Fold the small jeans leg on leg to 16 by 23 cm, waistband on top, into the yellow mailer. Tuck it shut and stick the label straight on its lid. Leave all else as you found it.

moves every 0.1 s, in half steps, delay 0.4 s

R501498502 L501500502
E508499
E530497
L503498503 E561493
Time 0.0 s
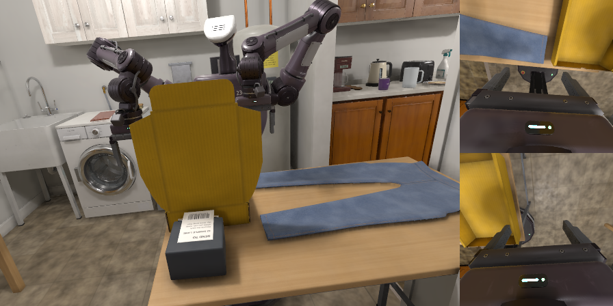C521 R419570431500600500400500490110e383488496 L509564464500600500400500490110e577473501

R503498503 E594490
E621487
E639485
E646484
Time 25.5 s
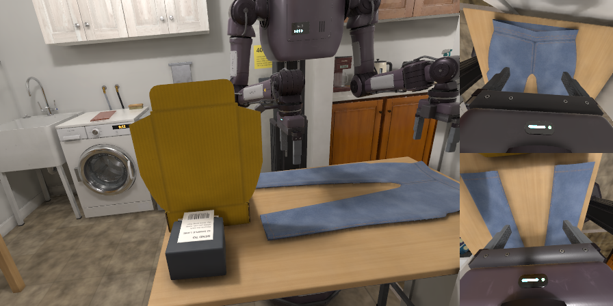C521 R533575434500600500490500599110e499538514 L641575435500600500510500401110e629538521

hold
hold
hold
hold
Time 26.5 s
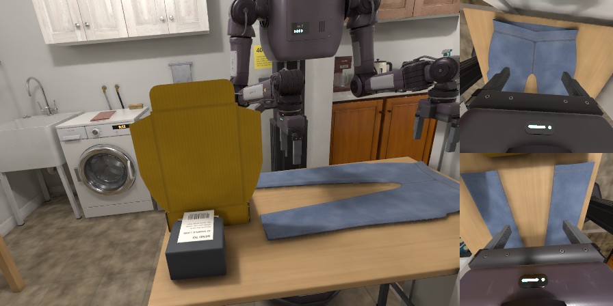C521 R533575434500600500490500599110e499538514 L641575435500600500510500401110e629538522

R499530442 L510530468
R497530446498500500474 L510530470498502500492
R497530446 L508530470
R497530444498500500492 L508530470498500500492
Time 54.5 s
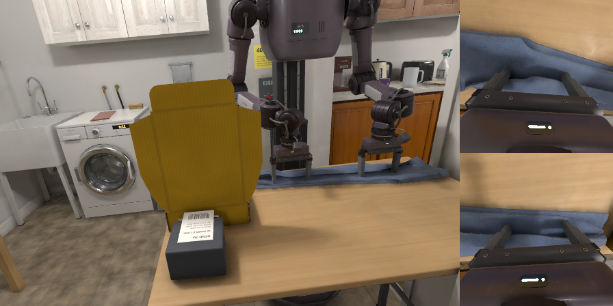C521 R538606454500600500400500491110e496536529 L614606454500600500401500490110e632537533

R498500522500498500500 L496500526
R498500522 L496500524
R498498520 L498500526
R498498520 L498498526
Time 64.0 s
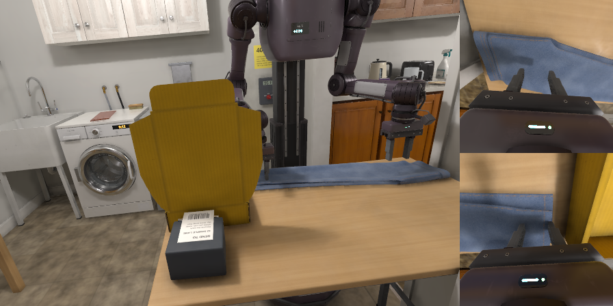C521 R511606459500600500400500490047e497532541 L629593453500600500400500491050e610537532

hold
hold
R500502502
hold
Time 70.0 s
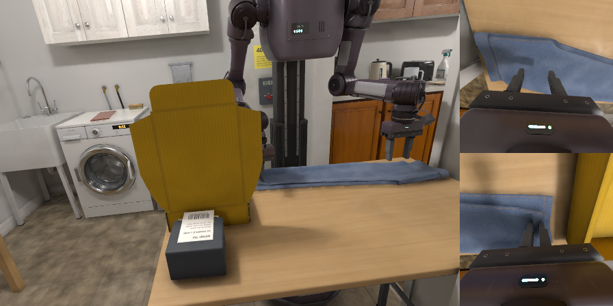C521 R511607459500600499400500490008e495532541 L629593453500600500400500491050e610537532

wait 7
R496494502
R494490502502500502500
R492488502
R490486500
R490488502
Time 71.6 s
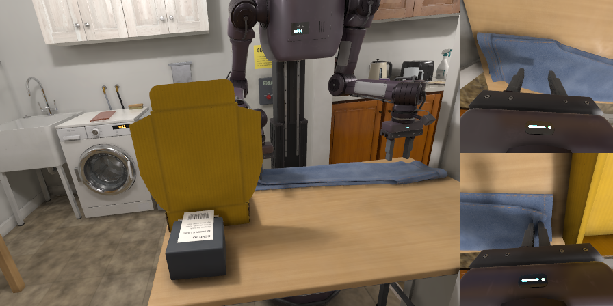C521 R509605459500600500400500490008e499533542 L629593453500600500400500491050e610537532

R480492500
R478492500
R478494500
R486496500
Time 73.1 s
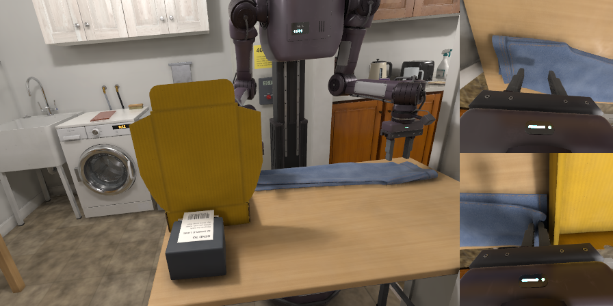C521 R501601458500600500400500490008e507534540 L629593453500600500400500491050e610537532

Re512498506
Re516496512
Re512494514
hold
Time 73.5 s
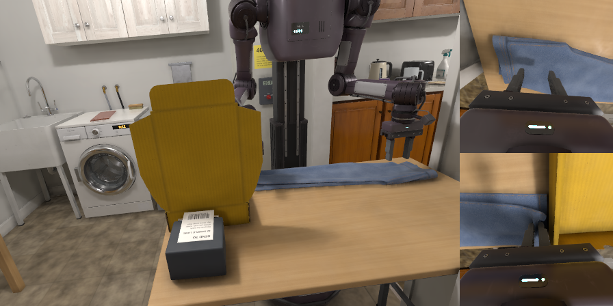C521 R501601458500600500400500490008e507534540 L629593453500600500400500491050e610537532

Re504494512
hold
Re506494510
R504490502
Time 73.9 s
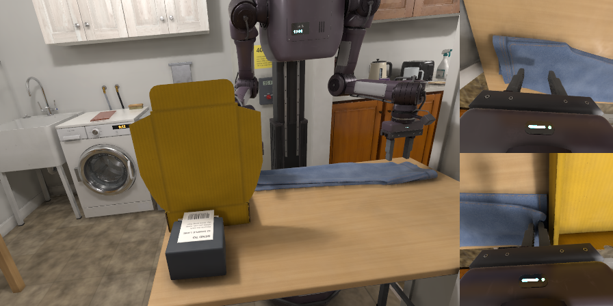C521 R501601458500600500400500490008e510533543 L629593453500600500400500491050e610537532

R514476504500502500500
R522464502
R528458500500502500500
R532456502500502500500
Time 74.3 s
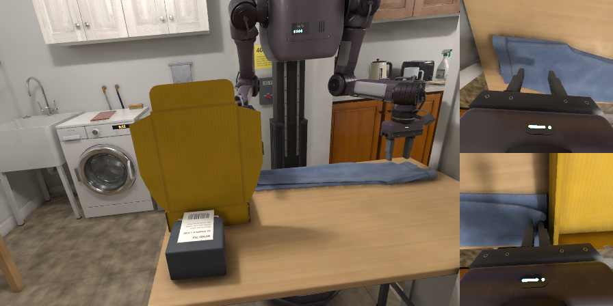C521 R501601458500600500400500490008e511532545 L629593453500600500400500491050e610537532

R538458503500504500500e486496506
R546460503500504500500e478498504
R552464501500504500500
R556470501500504500500
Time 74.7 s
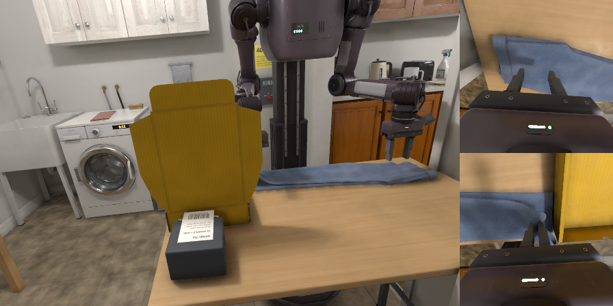C521 R507593458500600500400500492008e513531547 L629593453500600500400500491050e610537532

R558474501500504500500
R562482501500506500500
R566488501500506500500
R552494503500504500500
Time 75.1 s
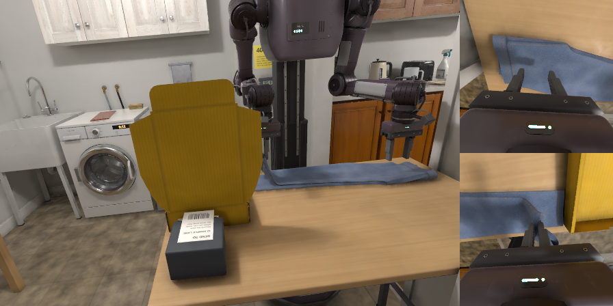C521 R517585458500600500400500495008e509530548 L629593453500600500400500491050e610537532

R526498502
R506498502500500498500
hold
hold
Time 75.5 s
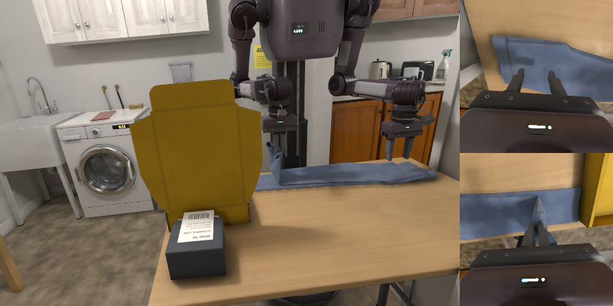C521 R531581458499600500400499499008e502532543 L629593453500600500400500491050e610537532

hold
hold
hold
R530506496498502500500
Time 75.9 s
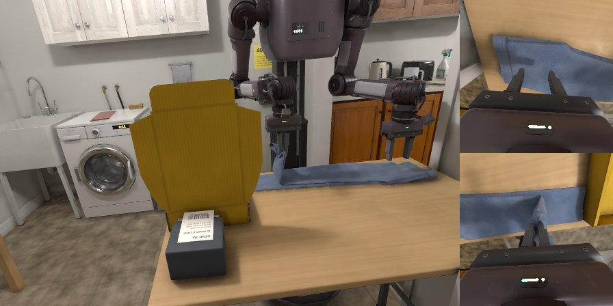C521 R533581458500600501400500499008e501533542 L629593453500600500400500491050e610537532

R558512493498506498500
R564516495500506500500
R562518499500504500500
R556524501500504500500
R550528503500504498500
R544532503500504498500
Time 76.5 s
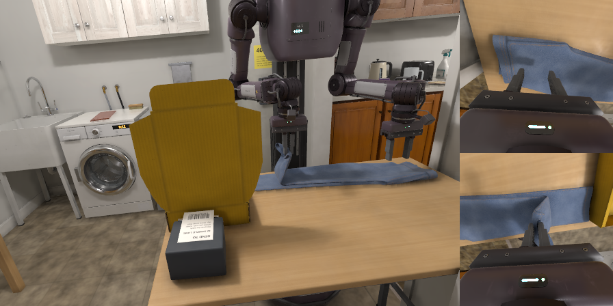C521 R539583457500600500400500501008e500534538 L629593453500600500400500491050e610537532

R538534501498504500500
R532534500
R524532500500502498500
R518530500500502498500
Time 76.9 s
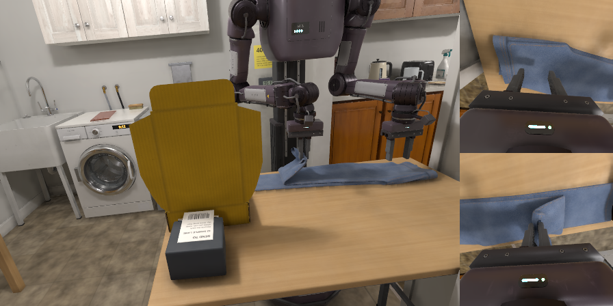C521 R551588457500600500400500505008e499536530 L629593453500600500400500491050e610537532

R514530502 L500498502
R510526502
R508522502
R506518502
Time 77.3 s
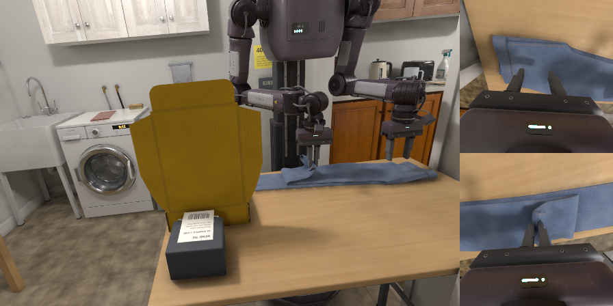C521 R559596456500600500400500507008e500537525 L629593453500600500400500491050e610537532

R502514502500502500500
R500508500
hold
hold
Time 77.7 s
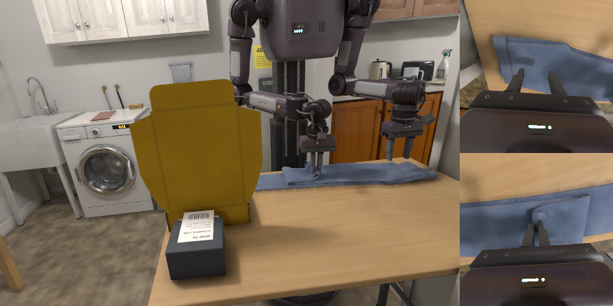C521 R561602456500600500400500507008e500537523 L629593453500600500400500491050e610537532

hold
hold
R500498502500500500505
hold
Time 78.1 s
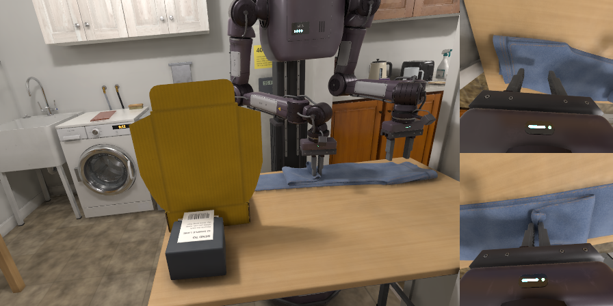C521 R562604456500600500400500508008e501537522 L629593453500600500400500491050e610537532

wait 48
R498500502500500500513
hold
R500498502
R500498502
hold
hold
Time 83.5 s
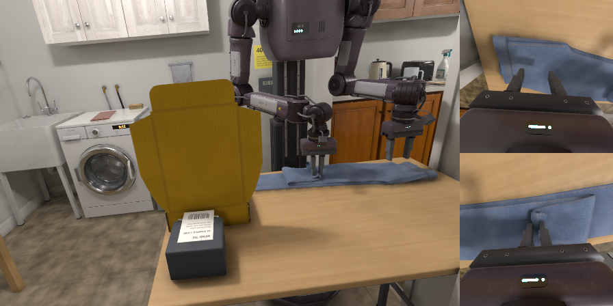C521 R562604456500600500400500508013e501537522 L629593453500600500400500491050e610537532

R498500502500500500513
hold
R500498502
hold
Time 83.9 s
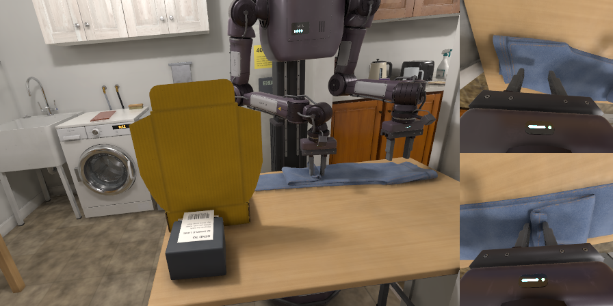C521 R562604456500600500400500508026e501537522 L629593453500600500400500491050e610537532

R500498500500500500513
hold
hold
hold
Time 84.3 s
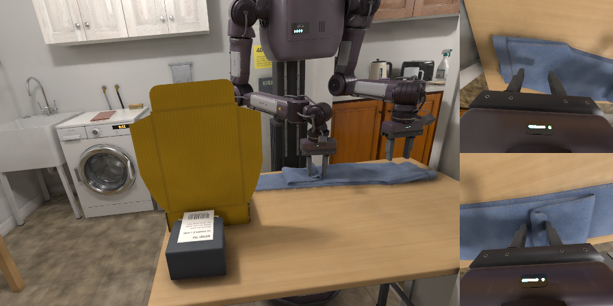C521 R562604456500600500400500508039e501537522 L629593453500600500400500491050e610537532

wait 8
R500500502
R504500502
R510500502
R516498500
R520498500
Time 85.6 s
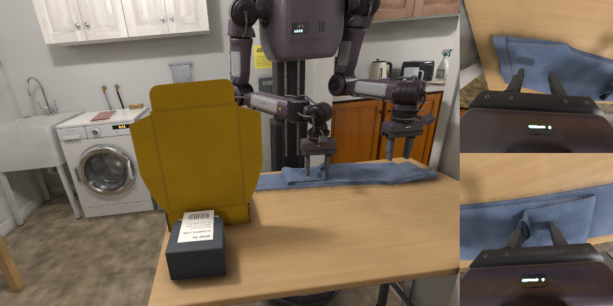C521 R562604456500600500400500508052e501537522 L629593453500600500400500491050e610537532

R524500500
R526500500
R528498500
R530500500
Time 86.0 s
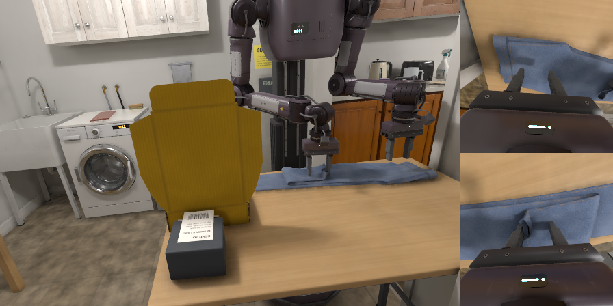C521 R564604456500600500400500508052e502538521 L629593453500600500400500491050e610537532

R532500498498500498500
R528500500
R526498500
R524496500
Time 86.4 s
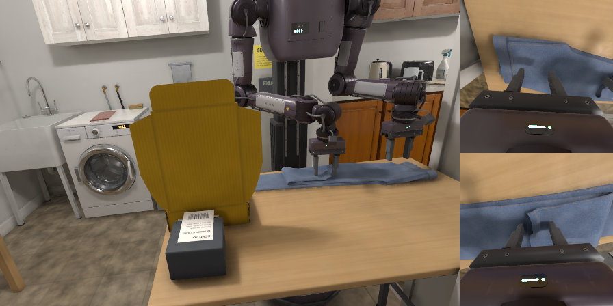C521 R570604456500600500400500508052e505538518 L629593453500600500400500491050e610537532

R524492498
R522486500
R518480500
R510476500
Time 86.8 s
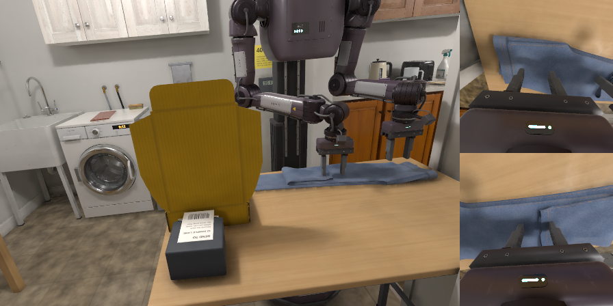C521 R576604455500600500400500508052e508538514 L629593453500600500400500491050e610537532

R502472502
R492468504
R484462506
R484468504
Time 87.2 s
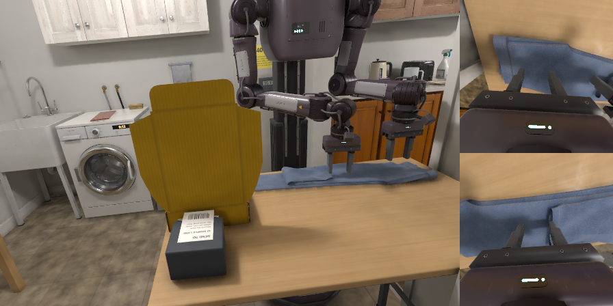C521 R581602455500600500400500508052e511538512 L629593453500600500400500491050e610537532

hold
hold
hold
hold
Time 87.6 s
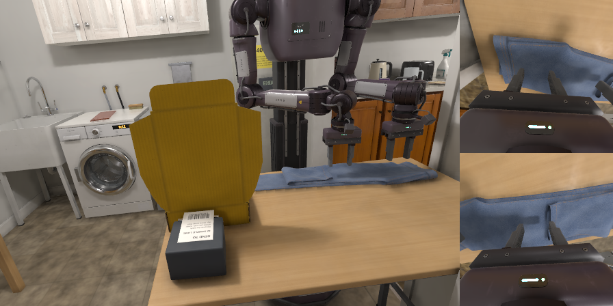C521 R580595455501600499400501508052e510538513 L629593453500600500400500491050e610537532

R466498502500498500500
R434496503500496500497
R422496505500494500500
R424498503
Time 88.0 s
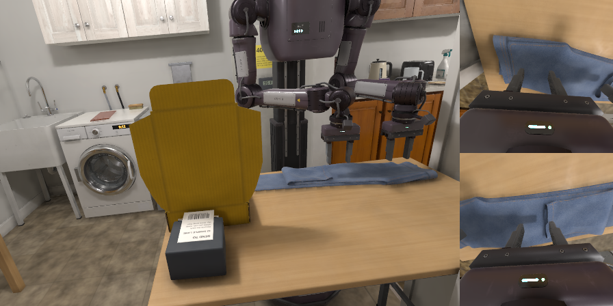C521 R580593455500600500400501508052e509538514 L629593453500600500400500491050e610537532

R426500501500496502500
R430500503500494502500
R432498503
R430498503500496500500
